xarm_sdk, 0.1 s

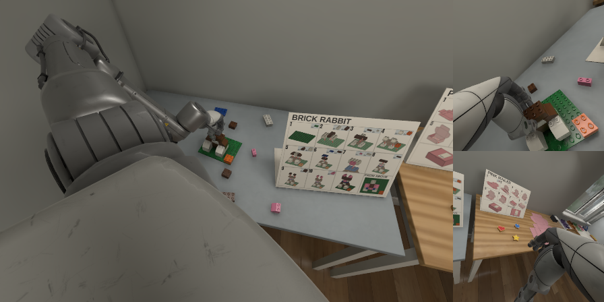R 587 -382 355, 0 0 -100, 100 -2 0, 104, tips 9 -10 133, 25 112 135, 7 113 135, -11 113 131. L 378 542 87, 1 0 -100, -87 -49 -1, 25, tips 15 -31 134, 25 -72 135, 8 -72 135, -11 -46 60. Base. Head 55 55. Camera 93 58 767, 33 47 -82, 82 -57 0
right.set_servo_cartesian([587.1, -382.5, 355.1, -180.0, 0.0, 88.9])
right.set_gripper_position(850)
right.move_thumb(8.7, -10.2, 133.0)
right.move_index(24.9, 112.3, 134.9)
right.move_middle(6.5, 112.7, 135.3)
right.move_ring(-11.4, 113.1, 131.3)
left.set_servo_cartesian([378.0, 541.9, 87.5, -179.5, -0.1, -60.4])
left.set_gripper_position(204)
left.move_thumb(15.4, -31.0, 133.6)
left.move_index(25.4, -71.9, 134.9)
left.move_middle(8.0, -72.1, 134.6)
left.move_ring(-10.9, -46.2, 60.1)
base.move(0.0, 0.0, 0.0)
head.move(54.9, 55.0)

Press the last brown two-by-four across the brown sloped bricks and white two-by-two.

right.set_servo_cartesian([588.1, -382.0, 355.0, -179.9, 0.0, 88.9])
left.set_servo_cartesian([377.3, 541.3, 73.1, -179.9, -0.1, -60.4])
left.set_gripper_position(85)
left.move_thumb(20.4, -74.0, 113.6)
left.move_index(22.5, -51.2, 127.3)
left.move_middle(6.0, -49.6, 124.9)
left.move_ring(-10.8, -45.4, 60.7)
base.move(0.1, -0.1, 0.0)
